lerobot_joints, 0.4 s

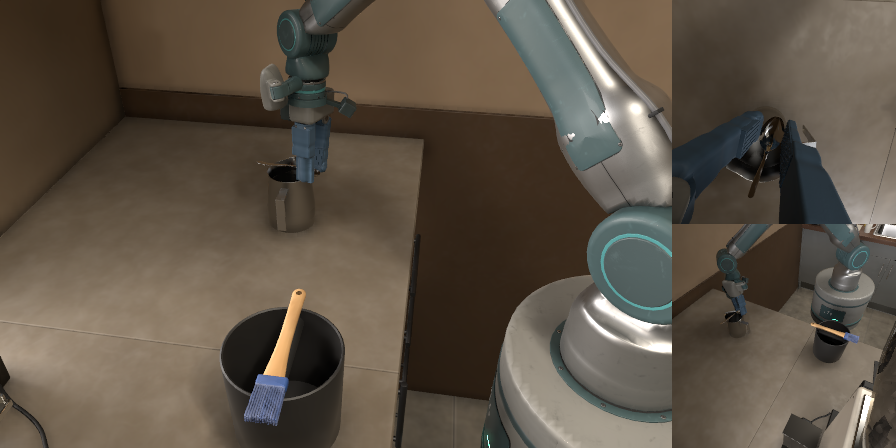R joints 41 41 87 7 55 -26, 501 -372 125, 1 12 -99, 32 94 12, 27. Torso joints 303. Camera 293 545 684, 14 -80 -58, -99 -17 0
{"j1.pos": 40.6, "j2.pos": 41.4, "j3.pos": 87.4, "j4.pos": 6.7, "j5.pos": 55.5, "j6.pos": -26.0, "grip.pos": 30, "t1.pos": 303.3}

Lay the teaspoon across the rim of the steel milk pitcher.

{"j1.pos": 40.6, "j2.pos": 41.3, "j3.pos": 87.4, "j4.pos": 6.6, "j5.pos": 55.8, "j6.pos": -25.9, "grip.pos": 47, "t1.pos": 303.3}
